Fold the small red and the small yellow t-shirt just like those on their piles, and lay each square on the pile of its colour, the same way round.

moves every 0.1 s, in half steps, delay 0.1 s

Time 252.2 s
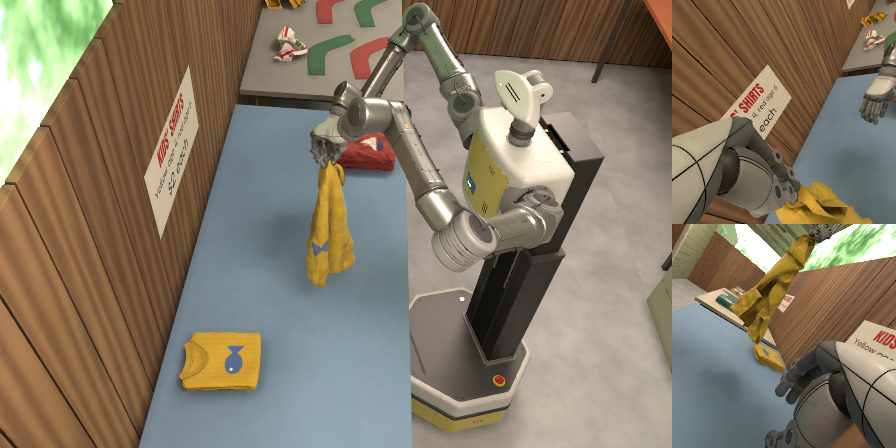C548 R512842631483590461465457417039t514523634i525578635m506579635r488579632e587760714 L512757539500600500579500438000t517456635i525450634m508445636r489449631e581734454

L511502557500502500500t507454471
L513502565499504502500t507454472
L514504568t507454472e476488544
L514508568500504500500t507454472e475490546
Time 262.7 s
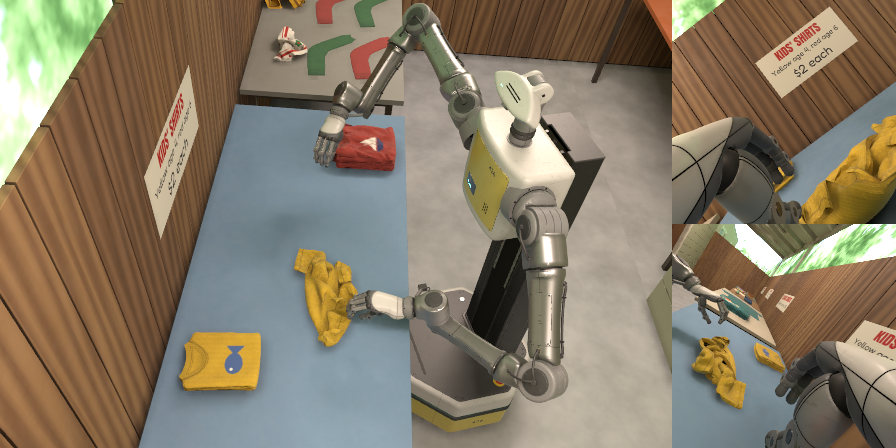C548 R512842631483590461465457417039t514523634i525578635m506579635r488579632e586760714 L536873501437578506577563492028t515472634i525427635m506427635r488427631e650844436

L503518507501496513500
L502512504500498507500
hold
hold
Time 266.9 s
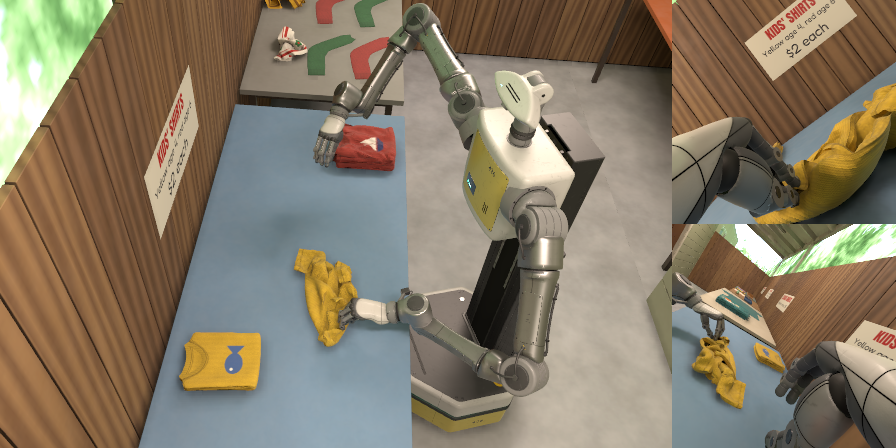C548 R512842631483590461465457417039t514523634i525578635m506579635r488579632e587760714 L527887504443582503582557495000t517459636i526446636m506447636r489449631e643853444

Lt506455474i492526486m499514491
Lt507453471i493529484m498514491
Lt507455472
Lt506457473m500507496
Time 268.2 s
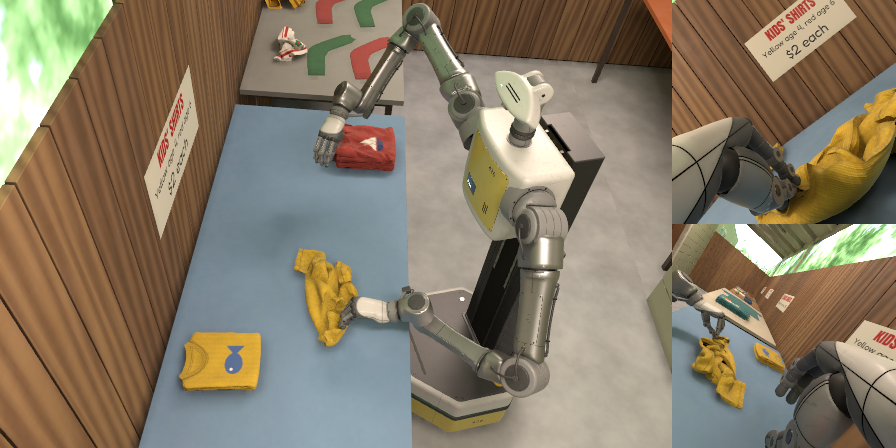C548 R512842631483590461465457417039t514523634i525578635m506579635r488579632e587760714 L528884503444583504582556494000t518451633i527444636m505459630r489449631e642850441

L513472494499508494500t506460474
L513470494500510493500t506460474
L513470491500512493500t506460474
L514474493498514492500t506460474
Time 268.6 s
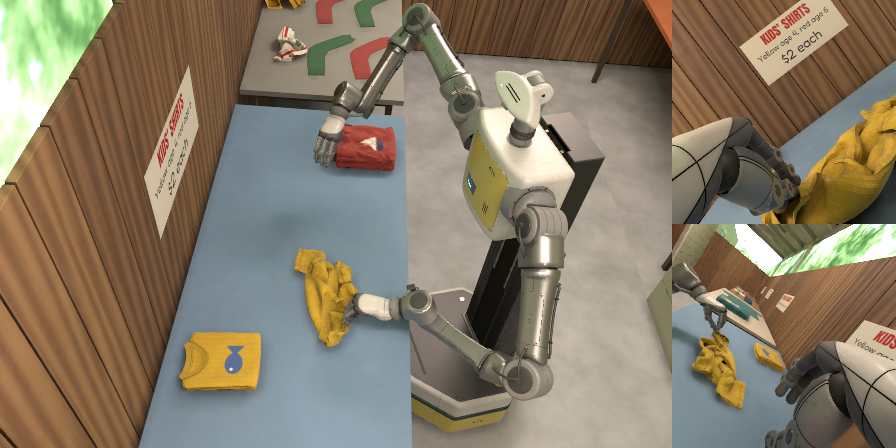C548 R512842631483590461465457417039t514523634i525578635m506579635r488579632e587760714 L530878502449585507584552487000t518451633i527444636m505459630r489449631e641842434

L513478494498514492500t506460474
L512482493499514490500t506460474
L512484493499514490500t506460474
L512488493498512492500t506460474
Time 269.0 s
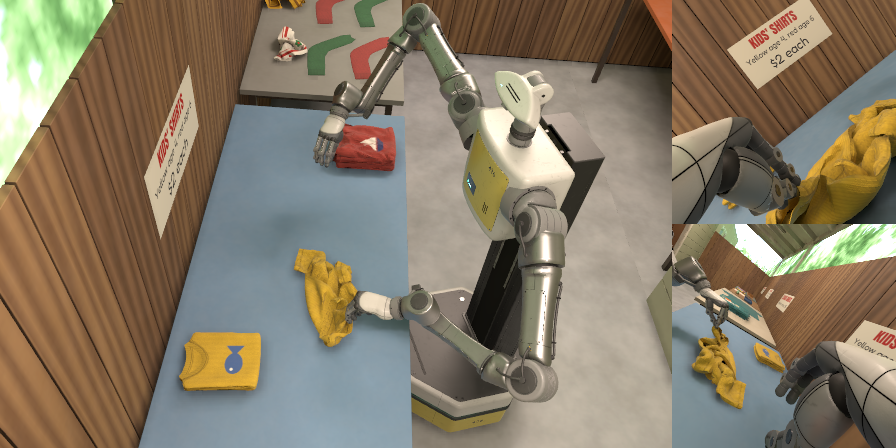C548 R512842631483590461465457417039t514523634i525578635m506579635r488579632e587760714 L533875501455589511586546479000t518451633i527444636m505459630r489449631e639833429

L510490495499510494500t506460474
L508494495498508496500t506460474
L506496499499504497500t506460474
Lt506460474
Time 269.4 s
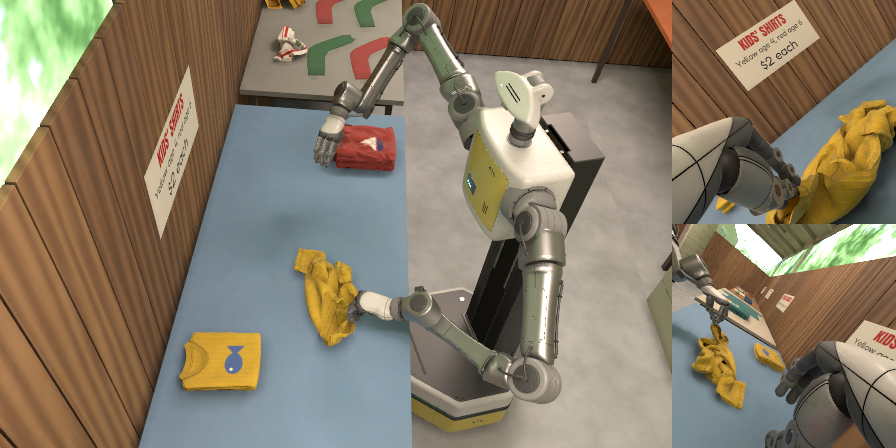C548 R512842631483590461465457417039t514523634i525578635m506579635r488579632e587760714 L535873500460591513586542472000t518451633i527444636m505459630r489449631e637825424

Lt506460474
Lt506460474
L501498498500502500500t506460474
Lt506460474
L503498499500500500500t506460474
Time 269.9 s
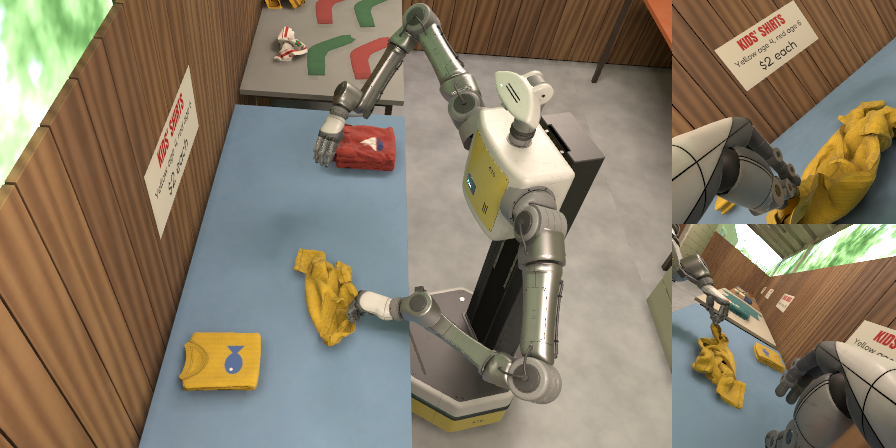C548 R512842631483590461465457417039t514523634i525578635m506579635r488579632e587760714 L535873500460591513586542471000t518451633i527444636m505459630r489449631e637825424

Lt506460474
Lt506460474
Lt506460474
Lt506460474
Lt506460474
Lt506460474
Lt506460474
Lt506460474
Lt506460474
Lt506460474
Lt506460474
Lt506460474
Lt506460474
Lt506460474
Lt506460474
Lt506460474
Lt506460474
Lt506460474
Lt506460474
Lt506460474
Lt506460474
Lt506460474
Lt506460474
Lt506460474
Lt506460474
Lt506460474
Lt506460474
Lt506460474
Lt506460474
Lt506460474
Lt506460474
Lt506460474
Lt506460474
Lt506460474
R500500493 L503498499500502500500t506460474
R498500485503500499500t500501500m500499500r500499500 L505496496499504497500t506460474
R495500475504500498500i500499500 L504496493499506497500t506460474
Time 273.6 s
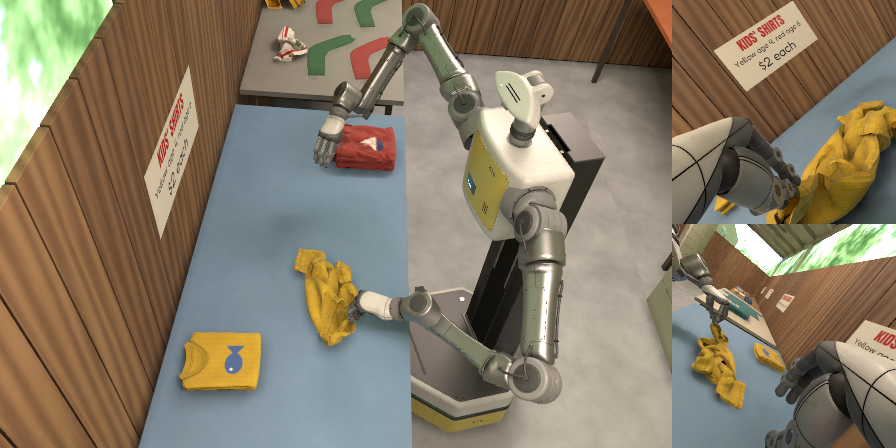C548 R511842630483591461465458417039t514523634i525578635m506579635r488579632e586760714 L535873500460591513586542471000t518451633i527444636m505459630r489449631e637824424

R491502466507500497500i500500501 L505494492498508496500t506460474
R487504456507500497500t500502500i500499500r500499500 L509492489498512496500t506460474
R485506450508498498500t501509498i500496499m500498499r500498500 L510492488499516494500t506460474
R483506444509498496500t500502500i500498500m500498500 L511494486497516493500t506460474
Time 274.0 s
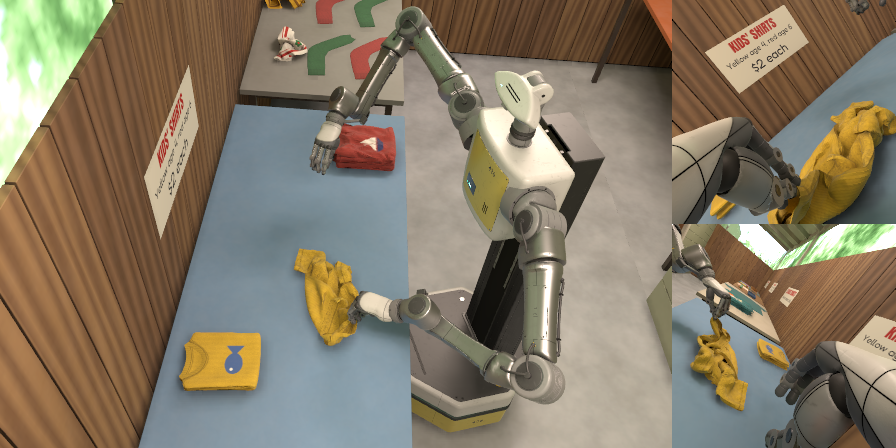C548 R509843623486593465464463415036t514525634i525577636m506578635r489578631e581763712 L536872499464592515585539464000t518451633i527444636m505459630r489449631e637818422

R484506443509500496500t500507499i500495500m500498500r500498500 L511492486497516493500t506460474
R486506444508500498500t499496501i500501501m500501501r500499500 L513492487497516493500t506460474
R485506445507498497500t500499500i500499500m501500500r500498500 L514494485497516493500t506460474
R485508445507498497500m500498500r500499500 L516496486495518492500t506460474
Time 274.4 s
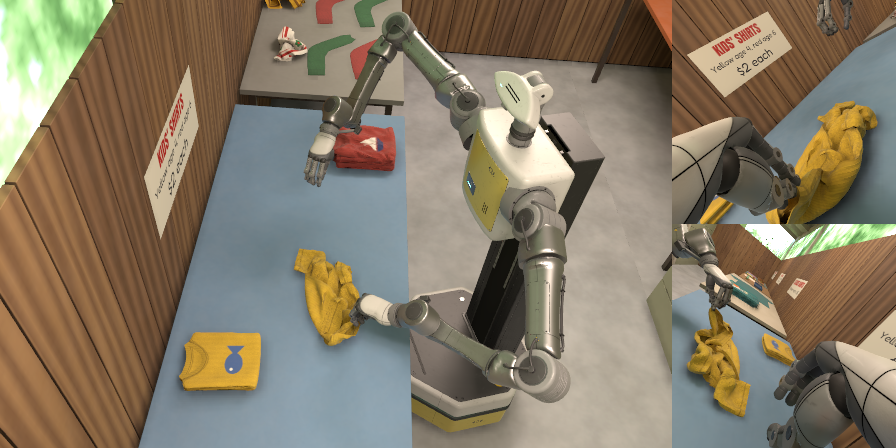C548 R504846609489595472464470412032t515528634i525575636m507576635r489576631e566764704 L539871495472594517581533451000t518451633i527444636m505459630r489449631e635805418

R485508445508498498500t500499500m500499500 L515496488495520492500t506460474
R488508445508498498500t500501500i500499500 L515496488495520492500t506460474
R488508445507498497500t500507499i499495499m500499499 L516498486495518492500t506460474
R488508445507498497500t500500501i500499500m500499500 L517498485494518494500t506461474
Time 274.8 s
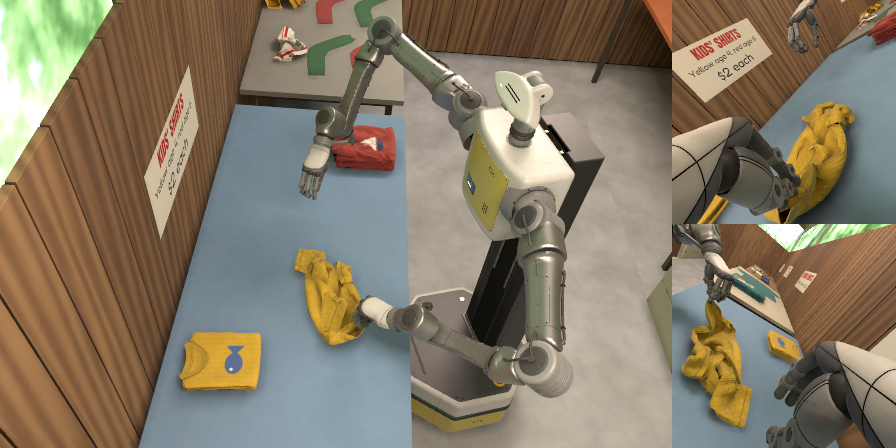C548 R501848597492597478465476409029t515529634i525573635m507575635r489575631e553762695 L542871493479596517574527439000t518451633i527444636m505459630r489449631e631793416

R487508446508500498500i500501500 L516498486494520494500t505461474
R488508445507498500500 L518500487495520492500t505461474
R489508446506498499500t500499500 L518502487495520492500t505461474
R490510449506498499500 L520504487493520493500t505461474
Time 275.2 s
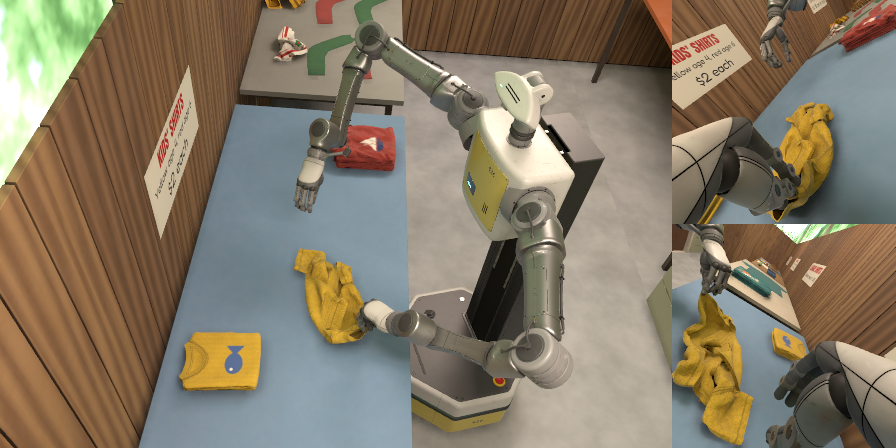C548 R498851585494598483465482408030t515528635i525574635m507574635r489575631e543761683 L546871489486598516565521427000t518451633i527444636m505459630r489449631e626781416

R489510450506498499500 L520506487492520495500t505461474
R491510451506498499500 L519508489493522496500t505461474
R491508451506498499500 L519508489494522494500t505461474
R491508451506498499500 L521510490493520493500t505461475
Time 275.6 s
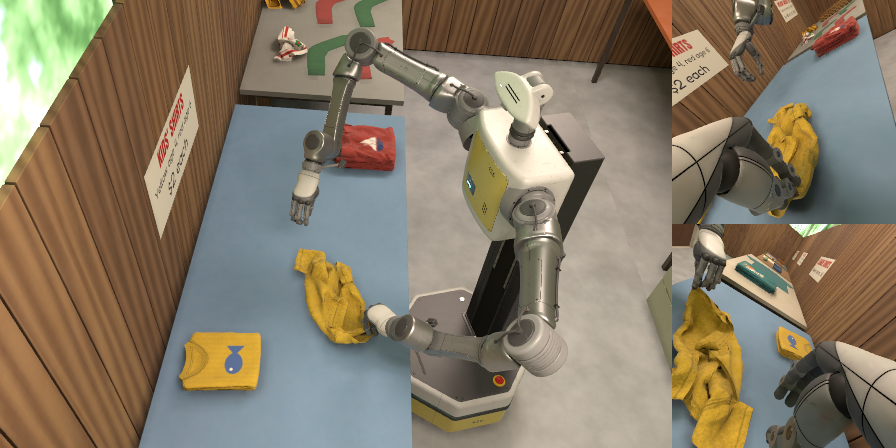C548 R495853575495599487467486407030t515528634i525574635m507574635r489575631e537760674 L550873487491599513555516418000t518450633i527444636m505459630r489449631e622773418

R492510452506498499500 L521512490492520495500t505461475
R494508461503498499500 L520512491493520496500t505461475e472486511
R495506466503498499500 L517510492493516496500t505461475e475492510
R497506475 L515508495495512497500t505461475e479488508
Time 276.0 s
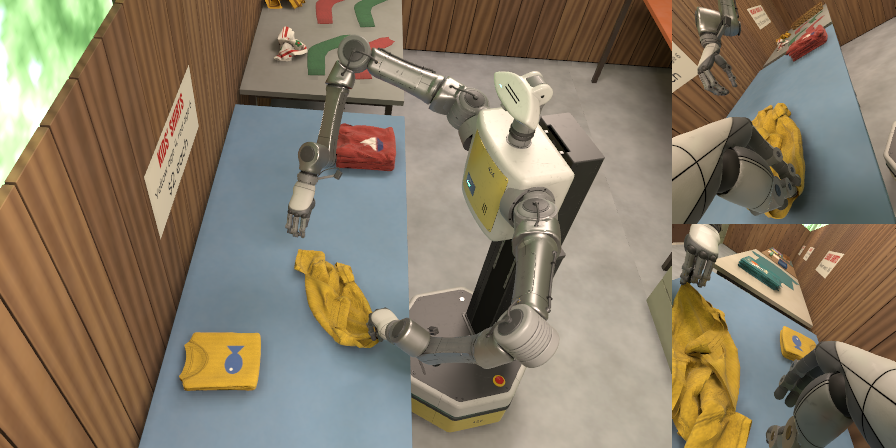C548 R493856564497600491468490406030t515528634i525574635m507574635r489575631e530758659 L555876483496600508541508409000t519450633i528444636m505460629r489449631e615767420

R499504483502498501500 L511502498497510498500t505461475e481488507
R500500493 L507502500t505461475
L504500500498502499500t505461475
R502498501 L502498501t505461475
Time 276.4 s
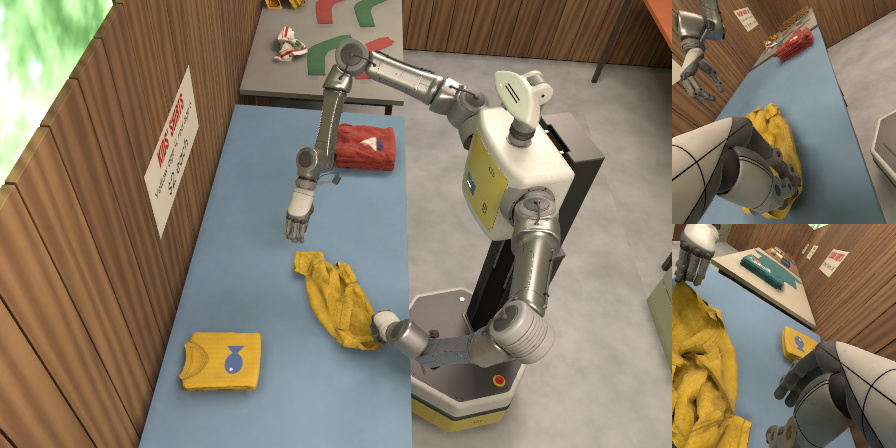C548 R493857562497600492469491405030t515528634i525574635m507574635r489575631e528758656 L556877483498600506537507407000t519450633i528444636m505460629r489449631e613766421

Lt505461475
Lt505461475
Lt505461475
Lt505461475
R502498504 L502498504t505461475
Lt505461475
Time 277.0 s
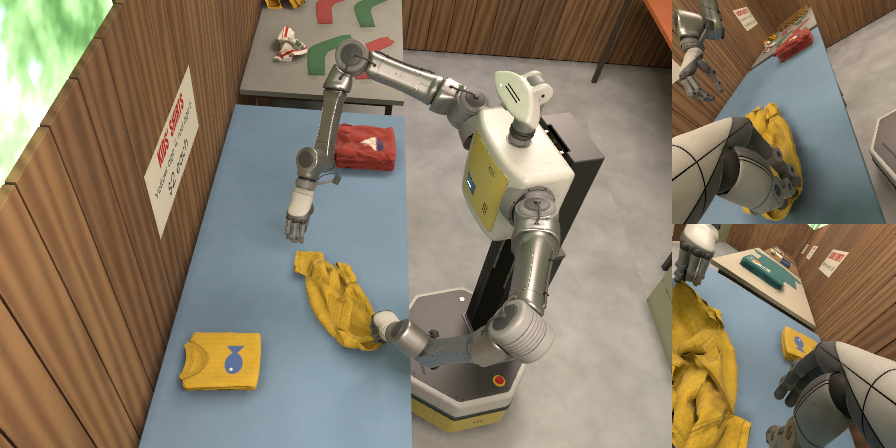C548 R493857562497600492469491405030t515528634i525574635m507574635r489575631e528758657 L556877483498600506537506407000t519450633i528444636m505460629r489449631e613766421

R502498504 L501498503t505461475
Lt505461475
Lt505461475
Lt505461475
R504500498500504500500 Lt505461475
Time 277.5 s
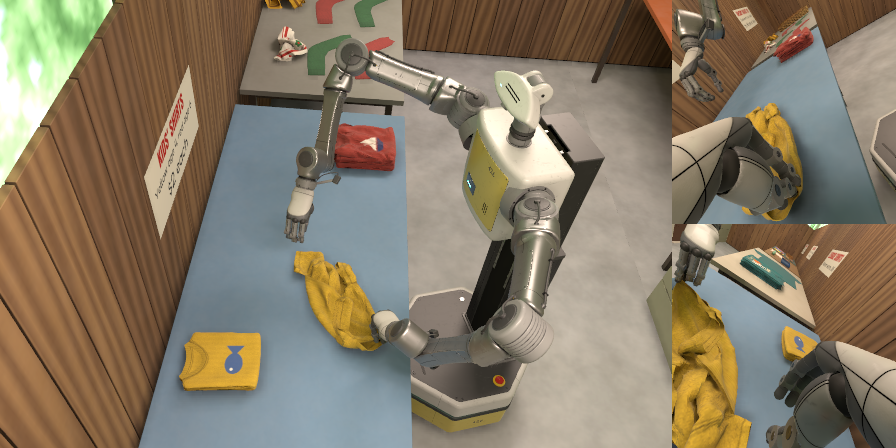C548 R493857562497600492469491405030t515528634i525574635m507574635r489575631e529758657 L556877483498600506537506407000t519450633i528444636m505460629r489449631e613766421

R509502494500508500500m500499500r500499500 Lt505461475
R512504489500514500500 Lt505461475
R516504482500520500500 Lt505461475
R522508476501526498500 Lt505461475
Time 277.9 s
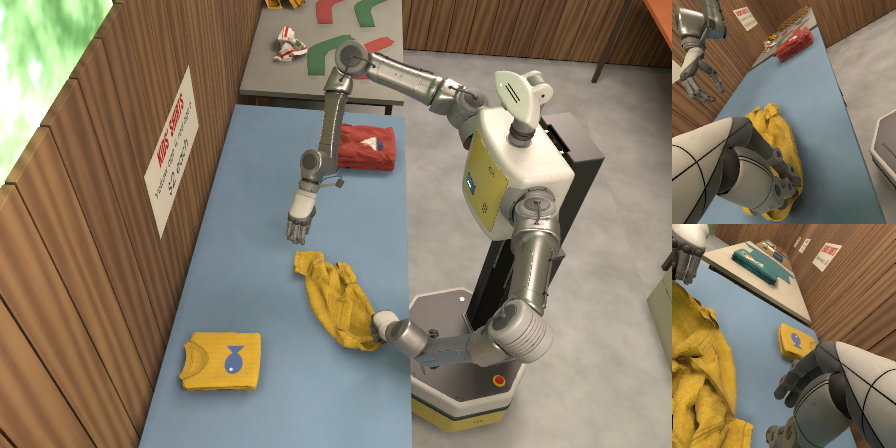C548 R495858559497600492459492409029t515528634i525574635m507573635r489574631e528762657 L556877483498600506537506407000t519450633i528444636m505460629r489449631e613766421

R524510473503532499500i500499500 Lt505461475
R525510471502532501500 Lt505461475
R527510470500532500500 Lt505461475
R525510471500534500500 Lt505461475
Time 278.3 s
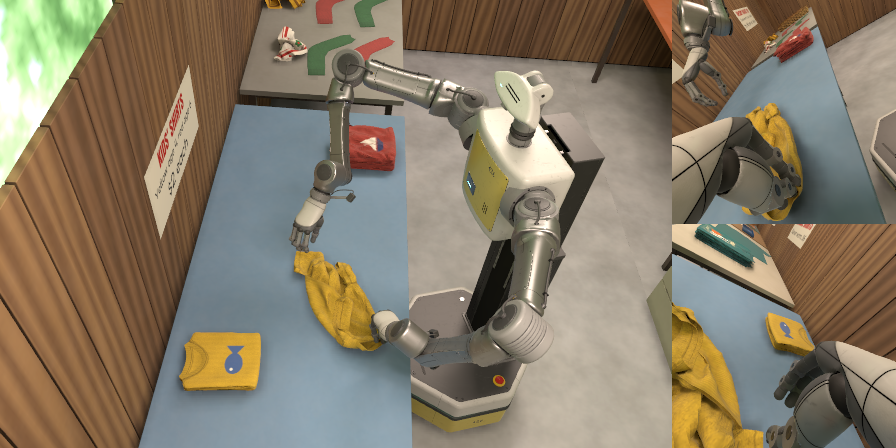C548 R499860554496600494441493420029t515528634i525573635m507573635r489574631e526767655 L556877483498600506537506407000t519450633i528444636m505460629r489449631e613766421

R524510473501534498500t500501500 Lt505461475
R524510473501532498500 Lt505461475
R524510473502532501500 Lt505461475
R524510473502532501500 Lt505461475
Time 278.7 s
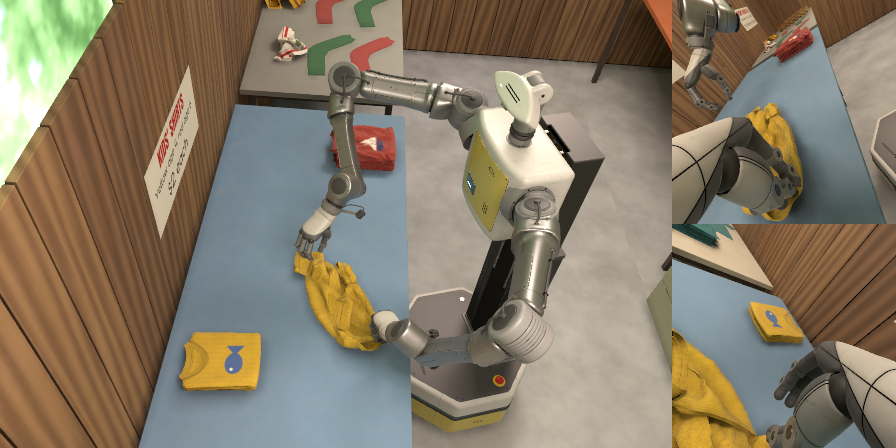C548 R504862547496600496422494437028t515529634i525573635m507573635r489574631e523773647 L556877483498600506537506407000t519450633i528444636m505460629r489449631e613766421

R523512475501532498500 Lt505461475
R523512475501534498500 Lt505461475
R523510475501534498500 Lt505461475
R522510476501532498500e495518437 Lt505461475
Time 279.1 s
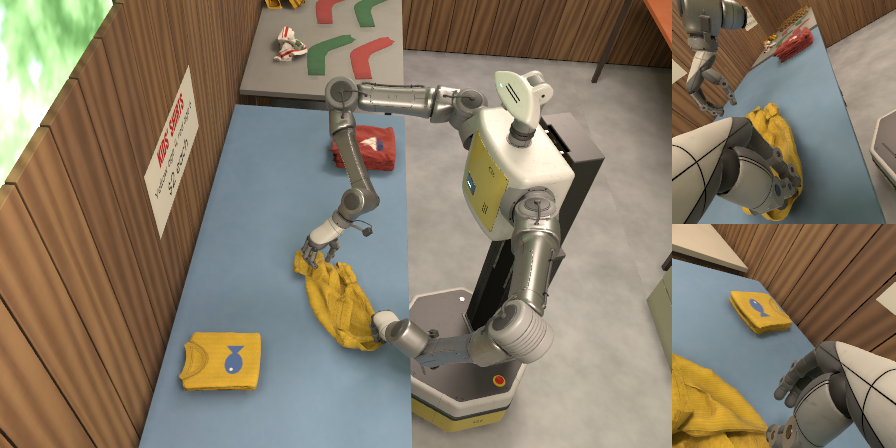C548 R510866540497600498407496462028t515529634i525573635m507573635r489574631e521780632 L556877483498600506537506407000t519450633i528444636m505460629r489449631e613766421

R522510476500532500500e497516434 Lt505461475
R521508478500534500500 Lt505461475
R521506478501534498500 Lt505461475
R520506480501532498500 Lt505461475
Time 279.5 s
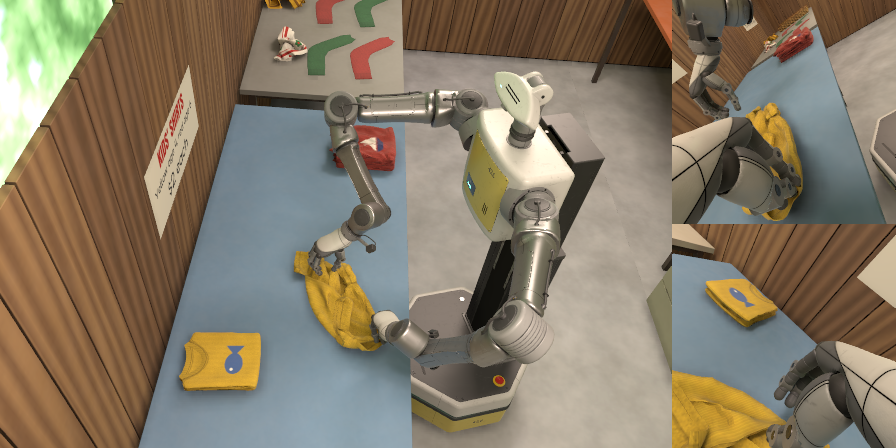C548 R514868535497600499401497487028t515529634i525573635m507573635r489574631e521784619 L556877483498600506537506407000t519450633i528444636m505460629r489449631e613766421

R520506480500532500500 Lt505461475
R520506480500532500500 Lt505461475
R518506479501534498500e510520443 Lt505461475
R518504479501532498500e512520444 Lt505461475
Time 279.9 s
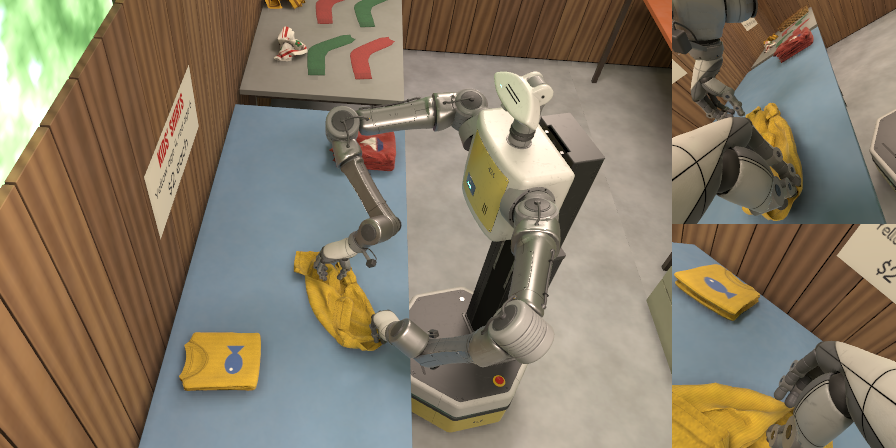C548 R518869531498600500400498509028t515529634i525573635m507573635r489574631e522789611 L556877483498600506537506407000t519450633i528444636m505460629r489449631e613766422

R517504480500532500500e513524449 Lt505461475
R519508481500534500500e515524450 Lt505461475
R519508481498534499500 Lt505461475
R519512481498532499500 Lt505461475
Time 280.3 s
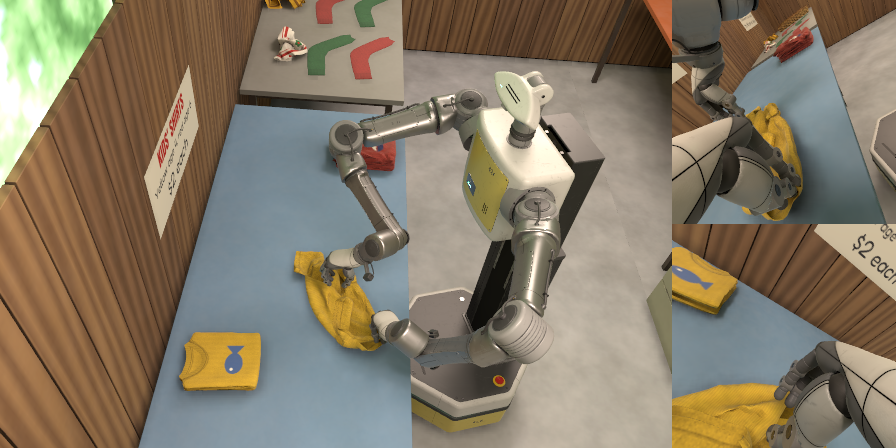C548 R522871525499600500407499538028t515529634i525573635m507573635r489574631e526795598 L556877483498600506537506407000t519450633i528444636m505460629r489449631e613765422

R521518482501532498500 Lt505461475
R519526486501524498500 Lt505461475
R513536491500514500500 Lt505461475
R507534497499506502500 Lt505461475
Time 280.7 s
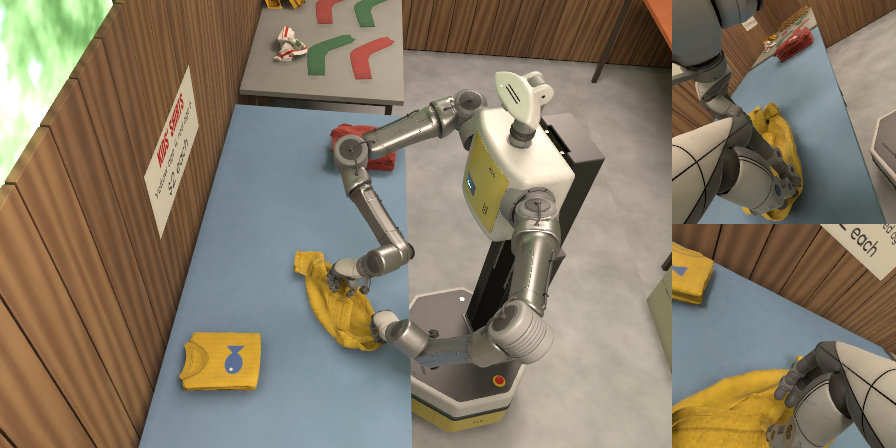C548 R525878522500600500416500554028t515529634i525573635m507573635r489574631e529802591 L556877483498600506537507407000t519450633i528444636m505460629r489449631e613765422

R503526502 Lt505461475
R502522504 Lt505461475
R502518504e503506495 Lt505461475
R502514501 Lt505461475
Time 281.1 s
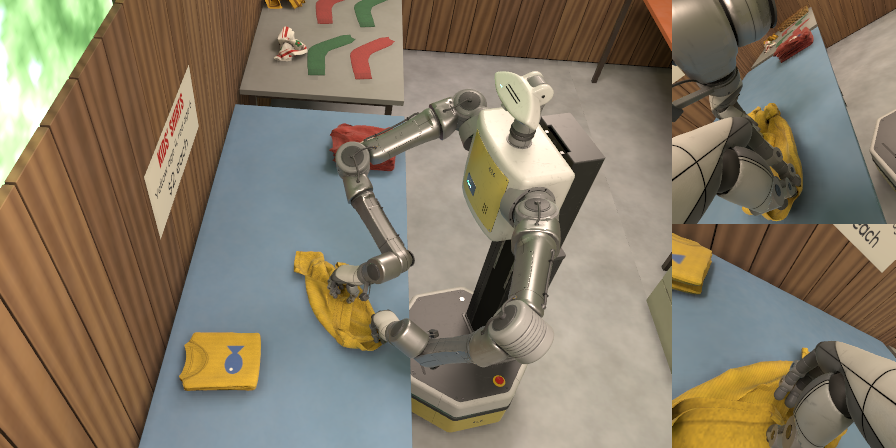C548 R526883522500600500416500554028t515529634i525573635m507573635r489574631e531805590 L556877483498600506537506407000t519450633i528444636m505460629r489449631e613765422

R502514501 Lt505461475
R501516503 Lt505461475
R501514503 Lt505461475
R502510501 Lt505461475
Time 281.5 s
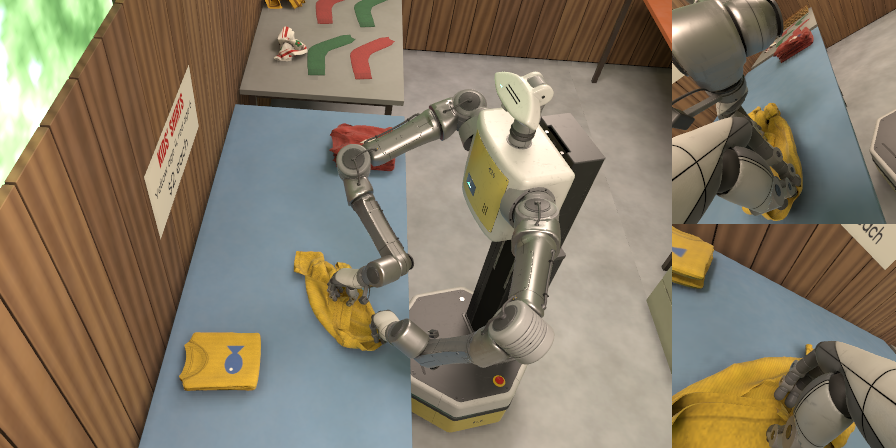C548 R526887522500600500416500554028t515529634i525573635m507573635r489574631e531807589 L556877483498600506537506407000t519450633i528444636m505460629r489449631e613766422

Lt505461475
Lt505461475
Lt505461475
Lt505461475
Lt505461475
R502500504 Lt505461475
R502506504 Lt505461475
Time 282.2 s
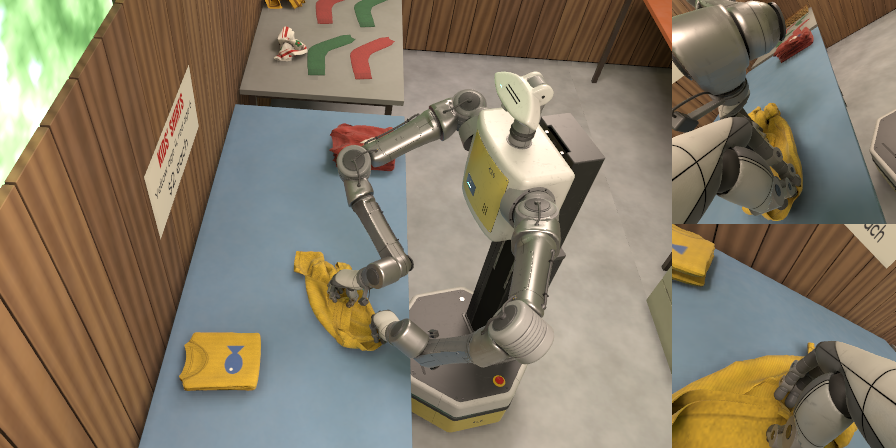C548 R526888521500600500416500554028t515529634i525573635m507573635r489574631e532808589 L556877483498600506537507407000t519450633i528444636m505460629r489449631e613766422

R501508503t500503500i500497500m500497500r500496500 Lt505461475
R498502503t501516496i499491498m500495499r500494500 Lt505461475
R497498505t504533487i498482494m500490496r500494500 Lt505461475
R497498505t506544478i497475490m499487495r500495500 Lt505461475
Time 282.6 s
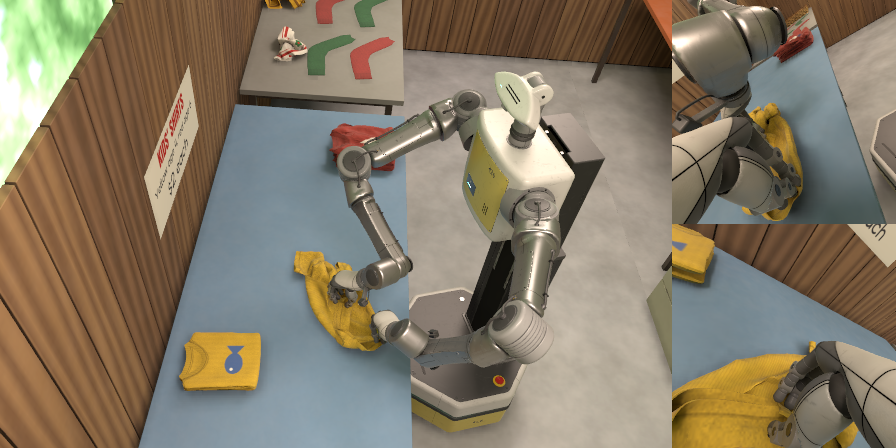C548 R525889522500600500416500554006t518543631i524564633m507568634r489569631e532808590 L556877483498600506537507407000t519450633i528444636m505460629r489449631e613766422

Rt504532482m499489496 Lt505461475
R500498504t501522488m500493498r500497500 Lt505461475
R500498504t501520489i499480492m500494499r500497500 Lt505461475
Rt501521488i499479491m500494498r500496500 Lt505461475
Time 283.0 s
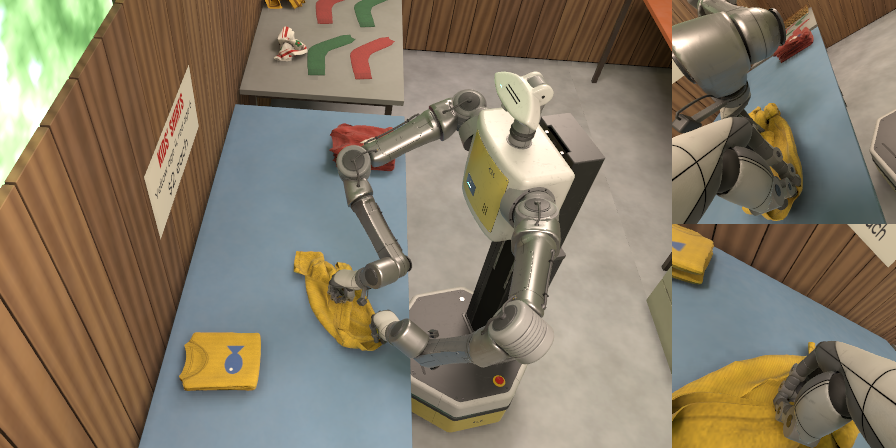C548 R525889522500600500416500554000t520556626i524563633m506560632r489565631e531808590 L556877483498600506537507407000t519450633i528444636m505460629r489449631e613766422

Rt502522487i498478491m500492498r500496500 Lt505461475
Rt502522486i494478490m500492497r500496500 Lt505461475
Rt502521487i492481492r500496500 Lt505461475
Rt501519488m500493497r500496500 Lt505461475
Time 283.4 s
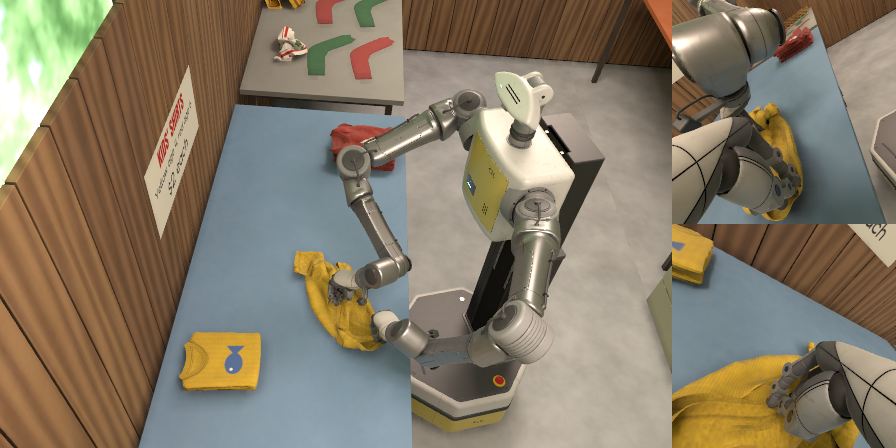C548 R525889522500600500416500554000t521561625i530557633m506555631r489560632e531808590 L556877483498600506537507407000t519450633i528444636m505460629r489449631e613766422

Rt501519488i491483492m500494498 Lt505461475
Rt501519488i491482492m500494498r500498500 Lt505461475
Rt501519488i491479490r500498500 Lt505461475
Rt501519487i492475488m500493497 Lt505461475
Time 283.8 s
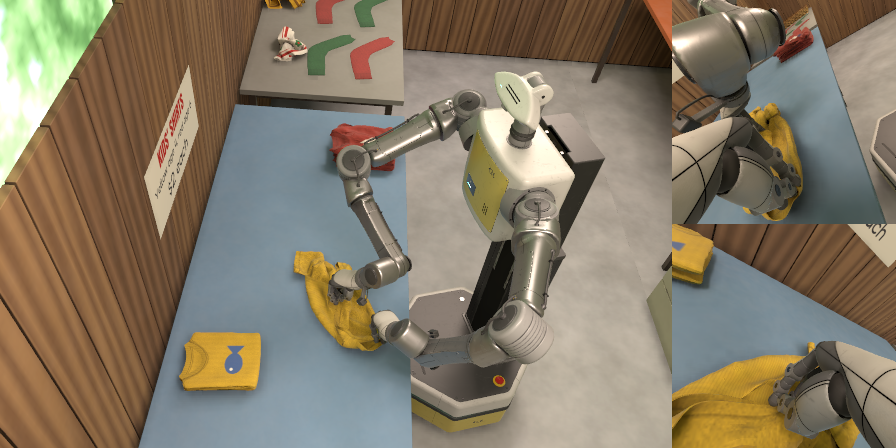C548 R525889522500600500416500554000t521561626i528562635m506553631r489557632e531808590 L556877483498600506537507407000t519450633i528444636m505460629r489449631e613766422

Rt502522485r500498500 Lt505461475
Rt502522485i492475488 Lt505461475
Rt502522485i492474488m499494497 Lt505461475
R501492503t502523485 Lt505461475
R499486502500498500500t502523485i492472487m499493497r500499500 Lt505461475
R498478503500494500500t502523484 Lt505461475
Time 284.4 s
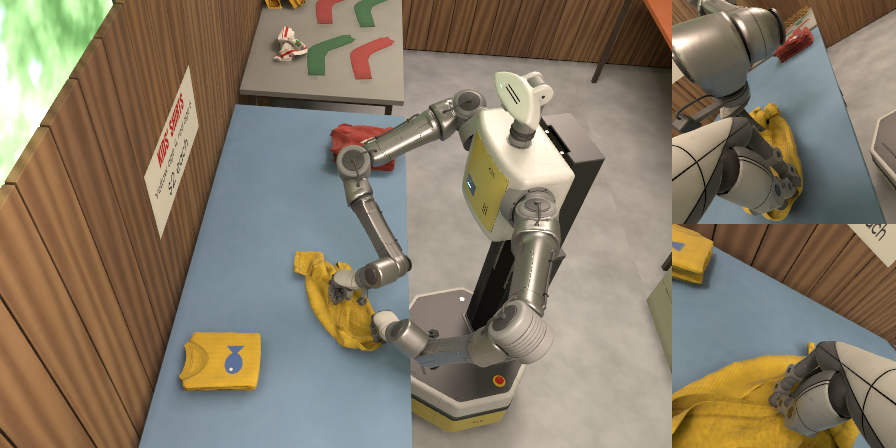C548 R524888522500600500416500554000t521561627i528562636m506552632r489555632e531808590 L556877483498600506537507407000t519450633i528444636m505460629r489449631e613766422

R497472505500492500500t502523484 Lt505461475
R494468506500488500500t502524484i491472487r500499500 Lt505461475
R491464504500484500500t502524484m500496498e487466513 Lt505461475
R487464501500480500500t502524483r500499500e487462513 Lt505461475
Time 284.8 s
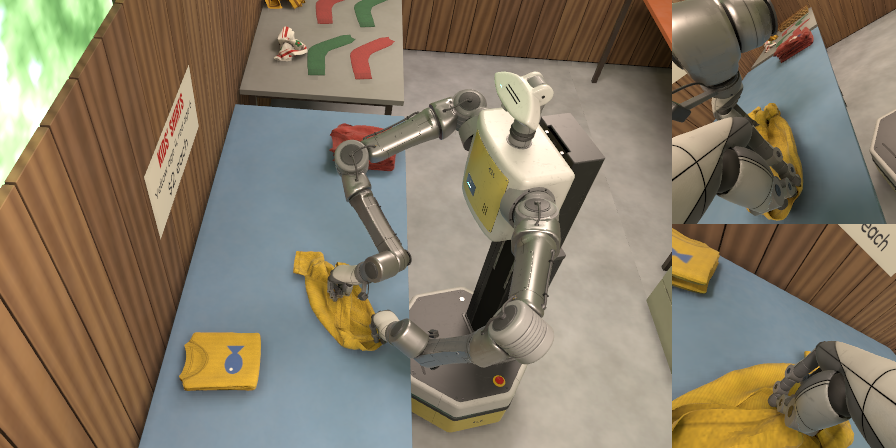C548 R523882523500600500412500547000t521562627i529561636m505550631r489554632e528802593 L556877483498600506537507407000t519450633i528444636m505460629r489449631e613766422

R485466502500476500500t502524483i491471486m500495498r500499500e486464517 Lt505461475
R482468503500476500500t502524483 Lt505461475
R480470502500476500500t502524483 Lt505461475
R480474502498474499500t502525483r500499500 Lt505461475
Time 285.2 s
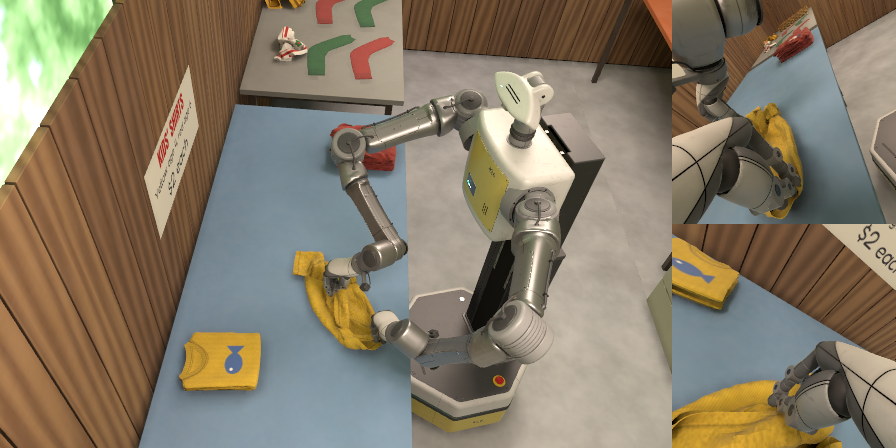C548 R519875523500600500405500531000t521562628i529562636m505547630r489553632e526794597 L556877483498600506537507407000t519450633i528444636m505460629r489449631e613766422

R480478502498474499500t502525482 Lt505461475
R479482503500474500500t503525482 Lt505461475
R480484502500474500500t503525482 Lt505461475
R483488501500478500500t503525482 Lt505461475
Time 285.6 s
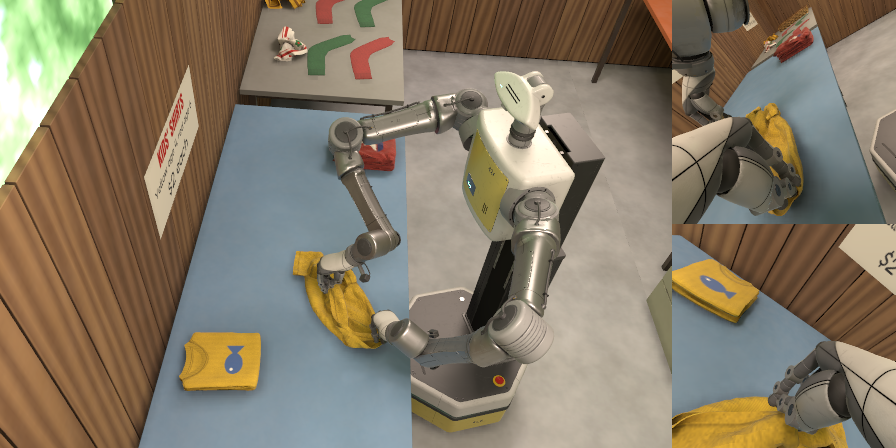C548 R515871523500600500401500514000t521562628i529562637m505547630r489552632e524791602 L556877483498600506537507407000t519450633i528444636m505460629r489449631e613766422

R485490502499482502500t503525482e496486514 Lt505461475
R487492501497486501500t503525482e496484510 Lt505461475
R492494502498490499500t503525482e497492508 Lt505461475
R496496502500494500500t503525482 Lt505461475
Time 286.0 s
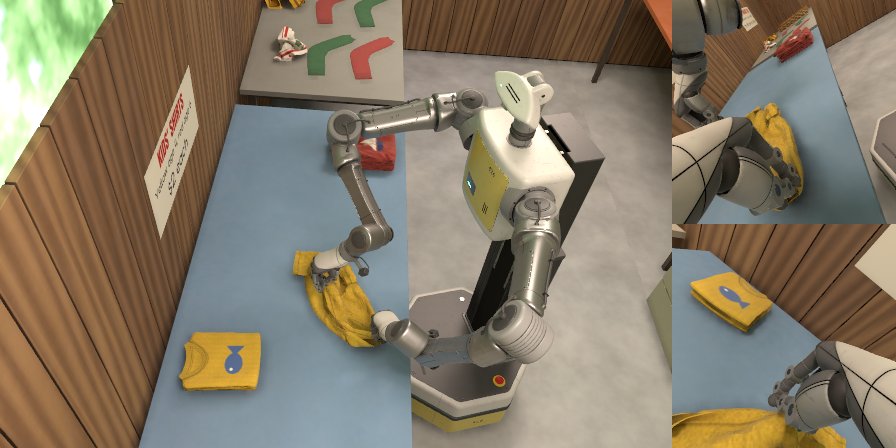C548 R511869522500600500400500499000t521562628i529562637m505547630r489552632e523787605 L556877483498600506537506407000t519450633i528444636m505460629r489449631e613766421

Rt503525482 Lt505461475
Rt503525482 Lt505461475
Rt503525482 Lt505461475
Rt503525482 Lt505461475
Rt503525482 Lt505461475
Rt503525482 Lt505461475
Rt503525482 Lt505461475
Rt503525482 Lt505461475
Rt503525482 Lt505461475
Rt503525482 Lt505461475
R496494502500498500500t503525482 L500492504t505461475
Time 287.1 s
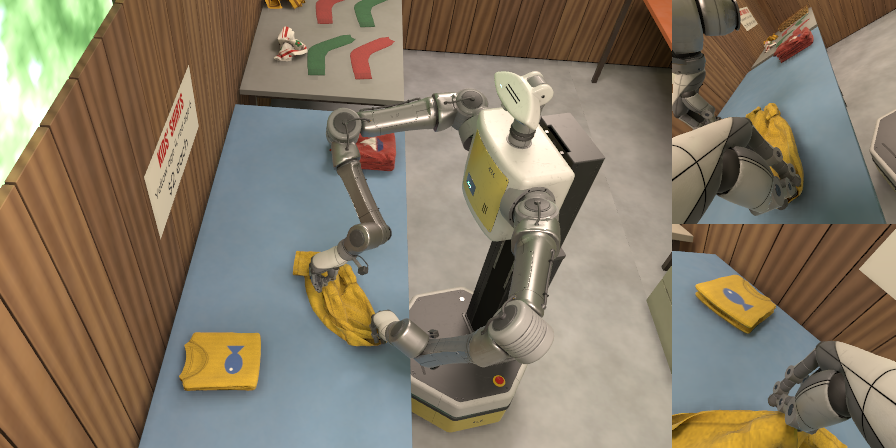C548 R510869522500600500400500496000t521562628i529562637m505547630r489552632e523787606 L556877483498600506537506407000t519450633i528444636m505460629r489449631e613766421

R491486504500496500500t503525482 L496484510t505461475
R481476504500492500500t503525482 L493474515500498500500t505461475
R473470504500486500500t503525482 L491466518498496499500t505461475
R465460506500484500500t503525482 L489458524498496499500t505461475
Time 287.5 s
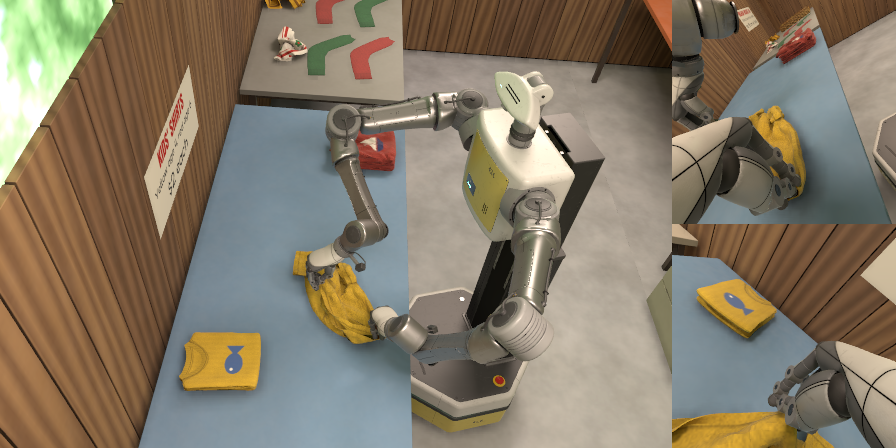C548 R506865522500600500400500490000t521562628i529562637m505547630r489552632e522783609 L554872485498600506539506408000t519450633i528444636m505460629r489449631e612762423

R460452507497482501500t503525482 L484450528497496501500t505461475
R457450508497480501500t503525482e497462531 L483446530497496501500t505461475
R457450508500480500500t503525482 L484444533498494499500t505461475
R458448506500480500500t503525482 L485444535498494499500t505461475
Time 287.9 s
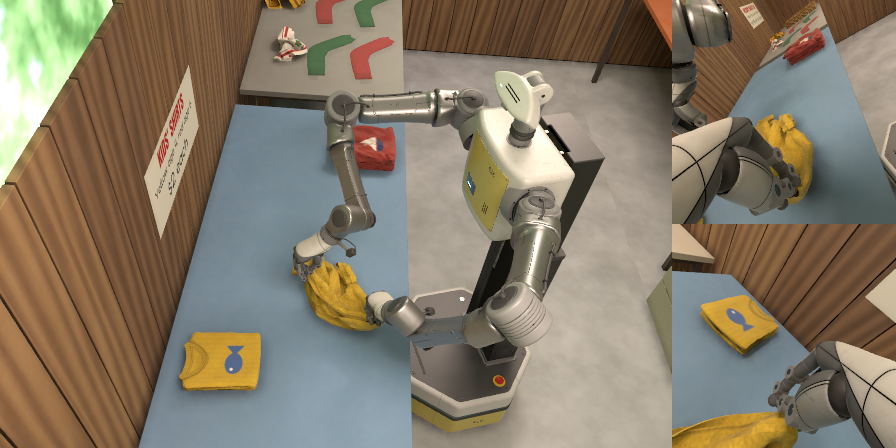C548 R497855523500600500403500476000t521562628i529562637m505547630r489552632e521775615 L550861491498600504542505409000t519450633i528444636m505460629r489449631e609752426

R460448507500480500500t503525482 L485444535498496499500t505461475
R463448510499482502500t503525482 L484444537498496499500t505461475
R465450511499484502500t503525482 L485444538498496499500t505461475
R466450512498484499500t503525482 L486444541498496499500t505461475
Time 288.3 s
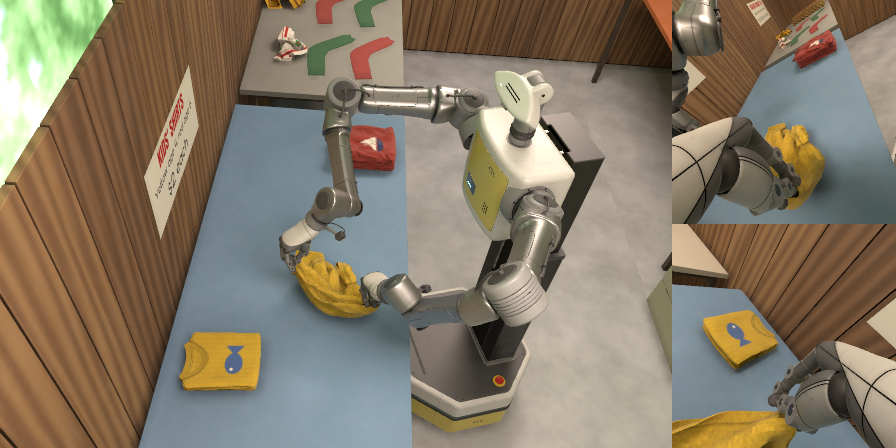C548 R488844525500600500407500462000t521562628i529562637m505547630r489552632e521768621 L547849499499600503545503411000t519450633i528444636m505460629r489449631e605741432

R471450512498484499500t503525482e504468519 L486446541t505461475
R471452515499486502500t503525482e505468518 L488448542498496499500t505461475
R469452518499486502500t503525482 L488448542t505461475
R473452521500486500500t503525482 L486446544499496502500t505461475
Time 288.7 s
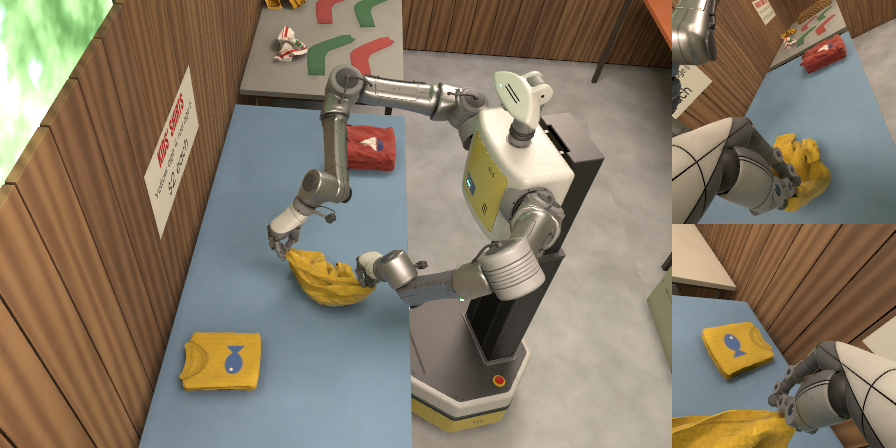C548 R481834527500600499413499452000t521562628i529562637m505546630r489552632e522761626 L543837507499600502548502412000t519450633i528444636m505460629r489449631e602731439

R473452523500488500500t503525482 L488448545t505461475
R475454524500488500500t503525482 L490450546498498499500t505461475
R476456527500488500500t503525482 L490450546498496499500t505461475
R479456529500488500500t503525482 L489450547t505461475
